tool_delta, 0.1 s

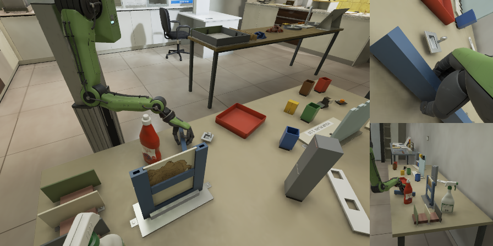R -1 613 610, 6 91 -40, 99 0 13, 27, tips 16 25 124, 24 68 126, 6 67 125, -10 40 62. Base. Camera 1517, 1 63 78, 100 -1 0

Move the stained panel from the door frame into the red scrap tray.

R500500500500500500499t500500500i500500500m500501500r500500503 B500500500
